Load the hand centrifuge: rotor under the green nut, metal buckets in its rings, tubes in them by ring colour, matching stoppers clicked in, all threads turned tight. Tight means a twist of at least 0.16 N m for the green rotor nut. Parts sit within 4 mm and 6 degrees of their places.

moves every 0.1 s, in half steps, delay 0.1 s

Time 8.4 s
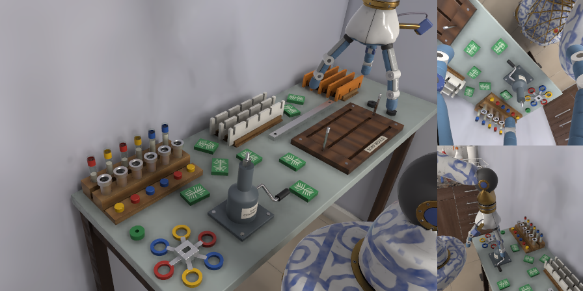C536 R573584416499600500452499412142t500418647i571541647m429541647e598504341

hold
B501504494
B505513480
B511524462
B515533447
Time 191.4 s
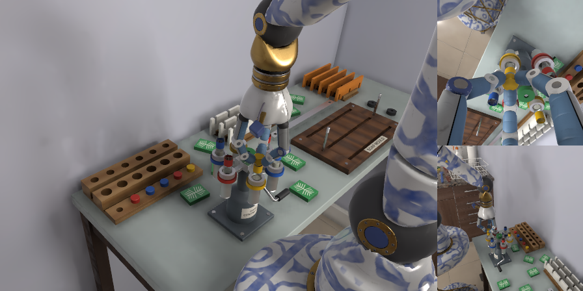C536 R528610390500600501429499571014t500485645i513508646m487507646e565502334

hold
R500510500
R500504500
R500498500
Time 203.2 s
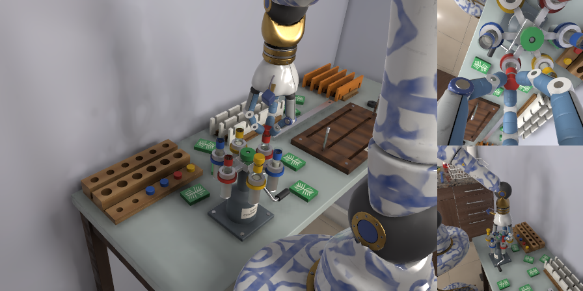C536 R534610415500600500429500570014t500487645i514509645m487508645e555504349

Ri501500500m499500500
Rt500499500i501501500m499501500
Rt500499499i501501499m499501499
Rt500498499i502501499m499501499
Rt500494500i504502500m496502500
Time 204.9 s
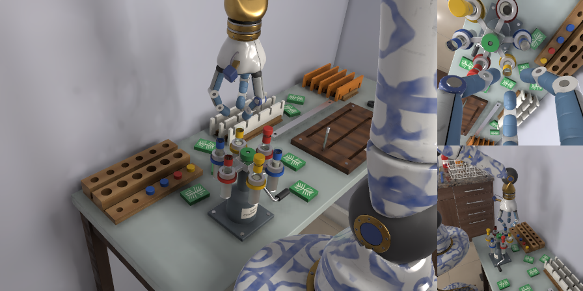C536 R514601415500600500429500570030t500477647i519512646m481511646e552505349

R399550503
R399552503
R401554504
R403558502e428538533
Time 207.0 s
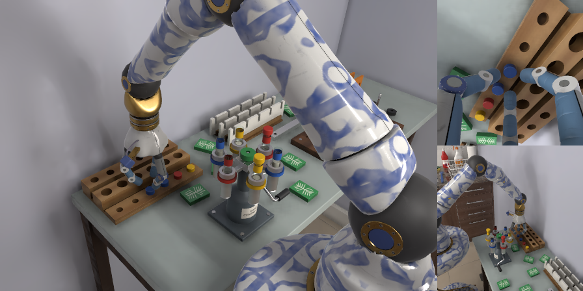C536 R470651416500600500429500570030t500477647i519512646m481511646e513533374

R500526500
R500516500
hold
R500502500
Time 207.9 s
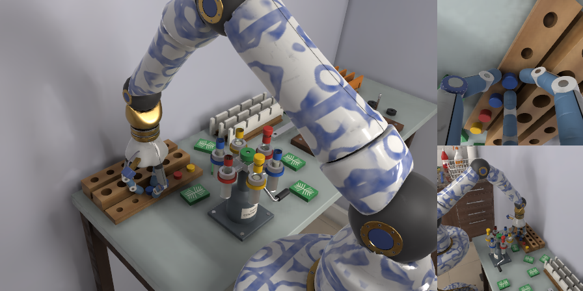C536 R470657416500600500429500570026t500480647i518511647m481511647e511537376

Rt500506500i494496500m505497500
Rt500503500i494497500m505497500
Rt500500499i499499499m505497499
Rt500511494i487492492m512493493
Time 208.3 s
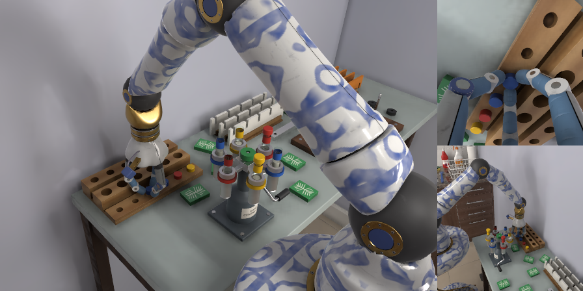C536 R470657416500600500429500570018t500484648i515509648m485508648e511537376

Rt500521488i476486482m523487483
Rt500525486i471484479m527485480
Rt500520489i476487484m522488485
R500488500t500519490
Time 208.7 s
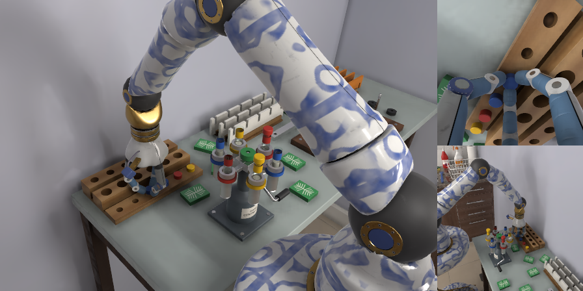C536 R470657416500600500429500570015t500486646i514508646m487507646e511537376

R500470500i477486484
R500446500
R500422500
R500404500
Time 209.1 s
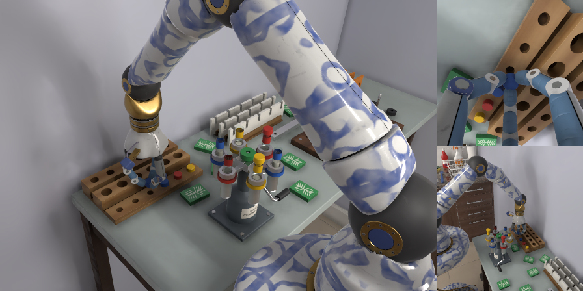C536 R470649416500600500429500570015t500485646i514508646m487508646e513533374

R502396501t500520489i475485483m523487484
R506392500t500522487i472484480m526485481
R514392497t500525485i470482476m528483478
R531400492t500526484i469481475m530483477
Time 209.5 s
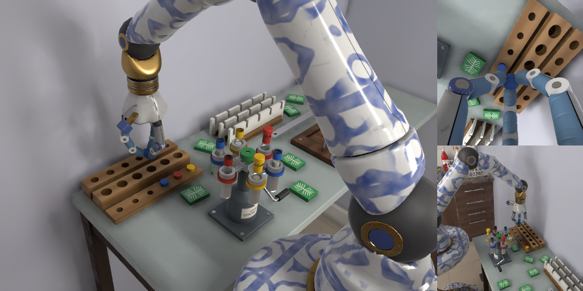C536 R471627416500600500429499570015t500486646i514508646m487508646e520523368

R551410489
R575428483498502499500
R591448478
R601468476
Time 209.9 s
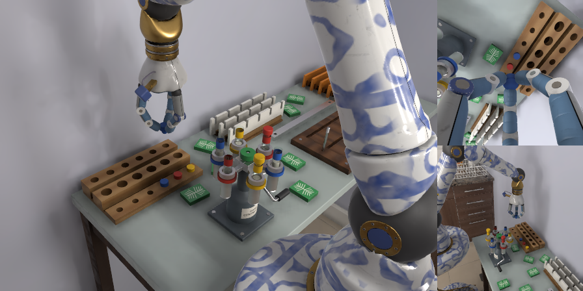C536 R483609413499600500429499571014t500486646i514508646m487508646e532513360

R605482475
R608490474
R608492474
R608492474
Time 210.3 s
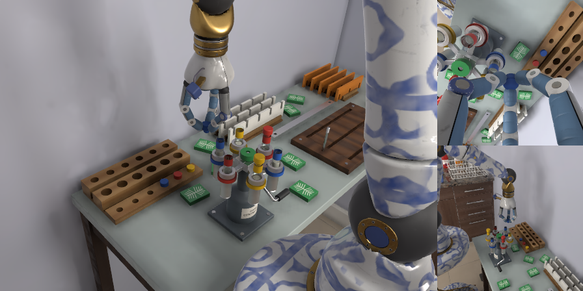C536 R508605408499600500429499571014t500486646i514508646m487508646e550505348

R610490475
R603492474
R594492477
R573494482
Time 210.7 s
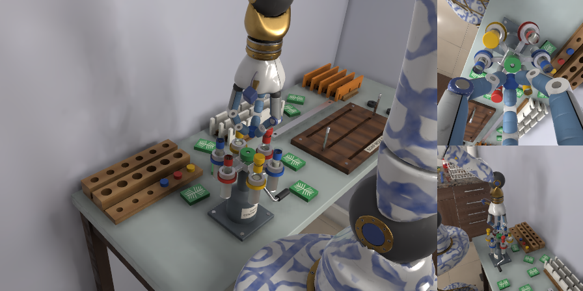C536 R529603403499600500429499571014t500486646i514508646m487508646e562502338

R549496488
R530498494
R516500497t500520489i474484482m524486483
R507500498t500518490i477486484m521487485
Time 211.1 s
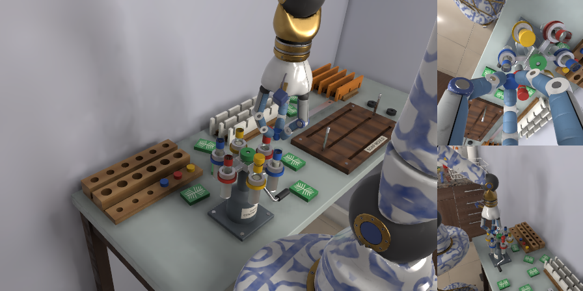C536 R537602401499600500429500571014t500486646i514508646m487508646e565502334

R503500499
hold
hold
R502512501
R503522499
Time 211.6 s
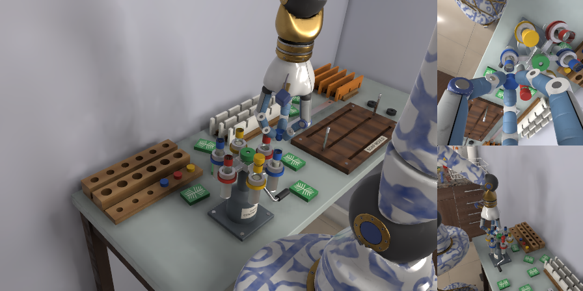C536 R537602401500600500429500571015t500486646i514508646m486508646e565502334

R503524497
R503520499
R500516500
R500514500
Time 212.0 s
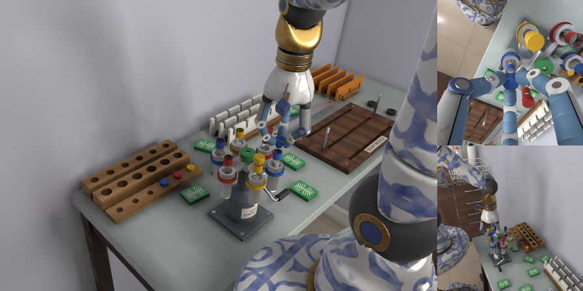C536 R538607401500600500429500571015t500486646i514508646m486508646e564502336

hold
hold
R500500500
hold
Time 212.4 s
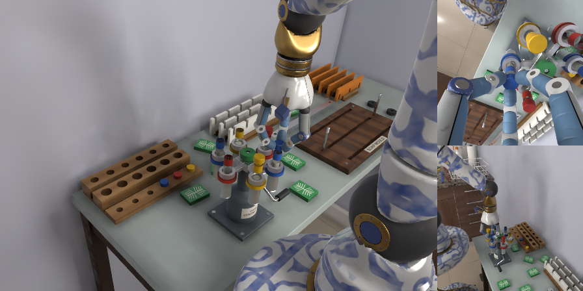C536 R538609400500600500429500571015t500486646i514508646m486508646e563502337

hold
R500508500
R500516500
R500518500
R500520500t500519490i476484483m523487485
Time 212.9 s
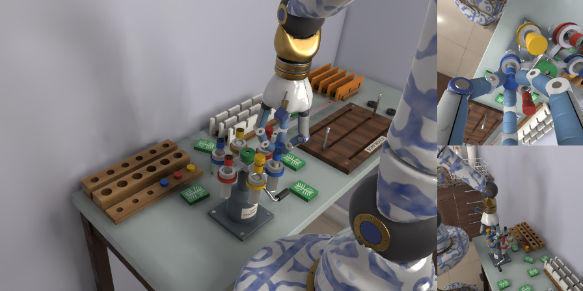C536 R538610401500600500429500571015t500486646i514508646m486507645e563502338

R500518500t500522488i473483480m526485482
Rt500525485i470483477m529484479
R500510500t500526484i469482476m530483477
R500504500
R500498500
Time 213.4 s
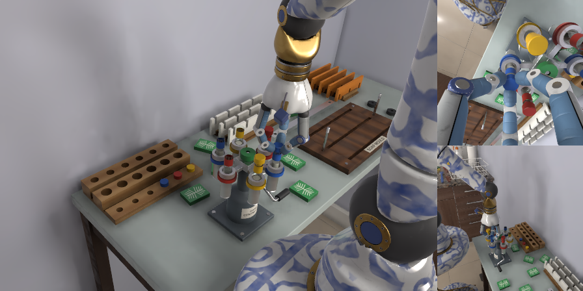C536 R538611401500600500429500571014t500486646i513508646m487508645e562502338

R500494500
hold
Rt500520489i475485482m524486484
R500498500t500518490i477486485m522488486
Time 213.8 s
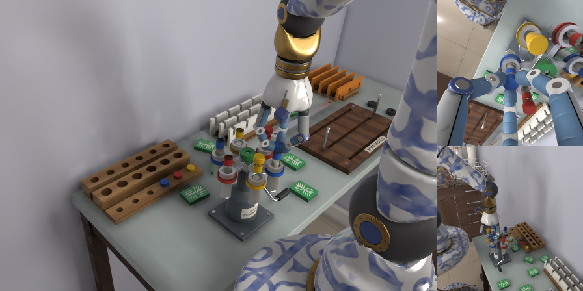C536 R538610401500600500429500571014t500486646i513508646m487508645e563502337

hold
hold
hold
Rt500510496i487492493m512493494
Rt500499500i499500500m501500500
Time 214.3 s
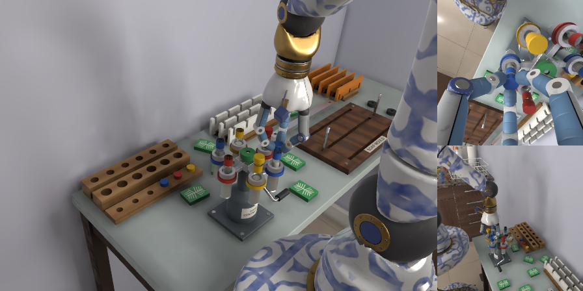C536 R538610401500600500429500571015t500486646i514508646m486508646e563502337

Ri501500500m499500500
Rt500499499i501501499m499501499
Rt500499499i501501499m499501499
Rt500498500i502501500m498501500
Rt500494500i505502500m495503500
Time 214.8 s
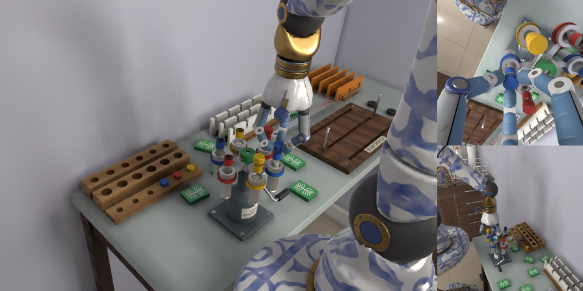C536 R538610401500600500429500571020t500483646i516510646m484509646e563502337

Ri504502500
Rm498502500
hold
R500490500
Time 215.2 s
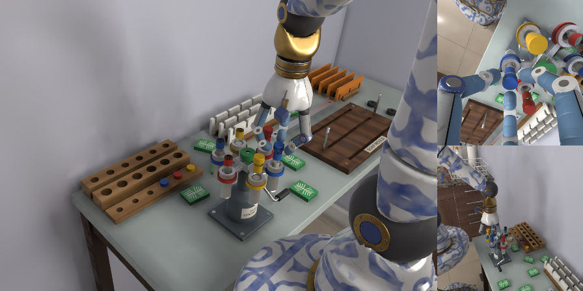C536 R538610401500600500429500571030t500478646i520512646m480511646e563502337

R500474500
R490456505
R470446512
R445460522
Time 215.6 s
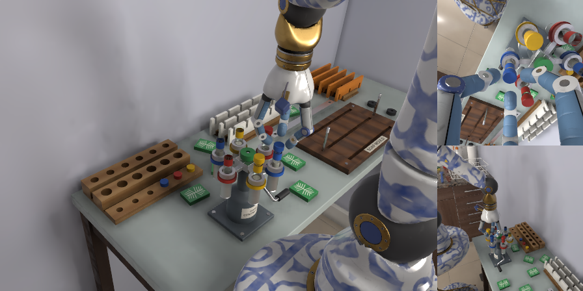C536 R537604401500600500429500571030t500477646i520512646m480512646e564502335

R422490531
R410514537
R404524539
R405526537
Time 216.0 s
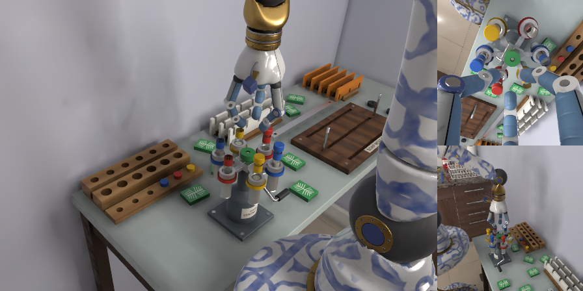C536 R522601406500600499429501571030t500477646i520512646m480512646e557503342

R405526537
R405528537
R404530539
R410536537
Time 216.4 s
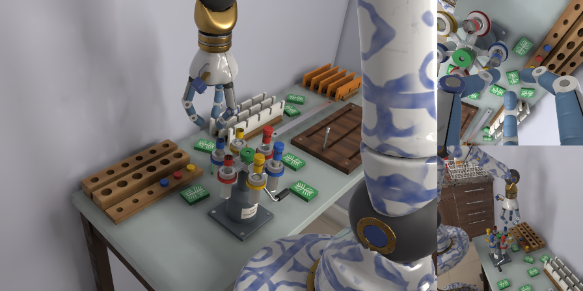C536 R502606414501600499429501571030t500477646i520512646m480512646e544508355

R415548534
R425564530
R440580525
R457592518m500500501
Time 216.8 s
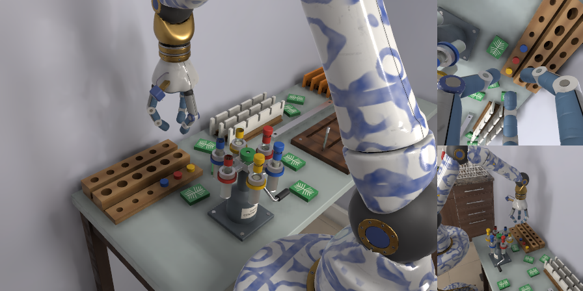C536 R484616421501600499429501571030t500477646i520512646m480512646e530517365

R474600512
R489598507
R499588502502498501500
R502570501
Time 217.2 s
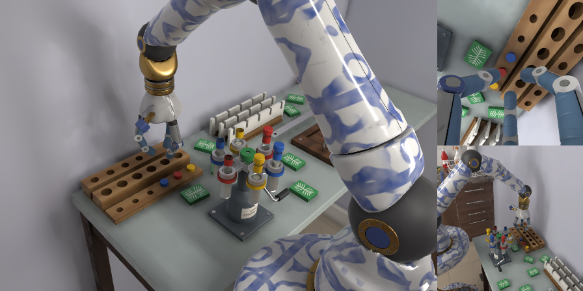C536 R478636423500600499429501571030t500477646i520512646m480512647e521526373

R502550501502500501500
R500530500
hold
hold
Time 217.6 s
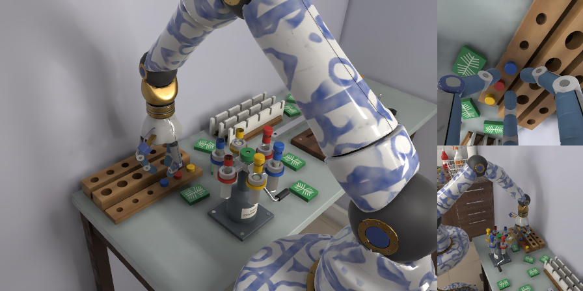C536 R478648424500600500429500571030t500477646i520512646m480512647e517532377

hold
hold
R502510501
R500524500
R500534500
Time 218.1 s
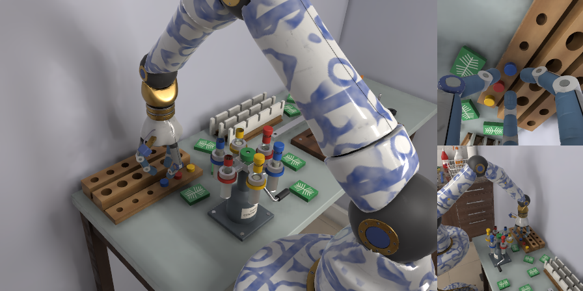C536 R478649423500600500429500571030t500477646i520512646m480512647e517533377

R500534500
R500528500
R500522500
R500512500
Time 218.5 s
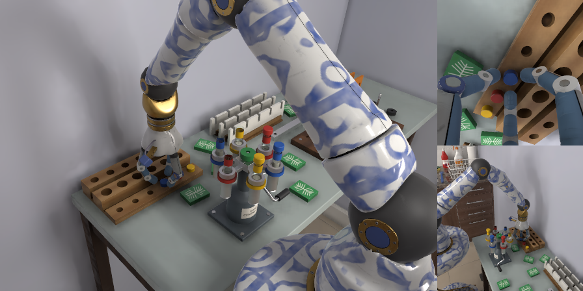C536 R478655424500600500429500571030t500477646i520512646m480512647e515536379

hold
R500500500
hold
Rt500502501i498499500m503498500
Rt500504501i496497500m505497500
Rt500504500
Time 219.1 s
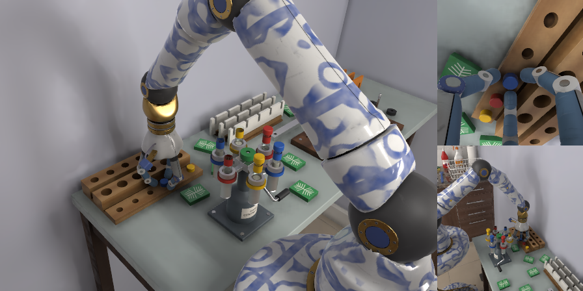C536 R478657424500600500429500571030t500478646i520512646m481512647e515537380

Rt500506500i496497500m505497500
Rt500506500i496498500m505497500
Rt500505500i496498500m505497500
Rt500505497i494496497m507496496
